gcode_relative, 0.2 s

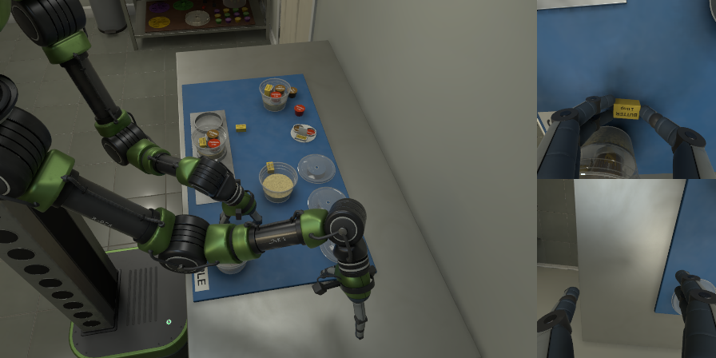R 665 -421 148, 0 0 -100, -20 98 0, 126, tips 0 -75 146, 12 74 147, -12 74 147. L 467 -130 34, 0 -5 -100, 99 -15 0, 32, tips 0 25 145, 12 -23 147, -12 -24 146. Base. Camera 429 -709 985, 12 61 -78, 98 -17 2

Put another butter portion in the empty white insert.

T2 G91 G1 X-0.1 Y0.0 Z15.1 A0.0 B0.0 C0.0 S17.2
T2 M100 (middle) 0.0 1.9 -0.4
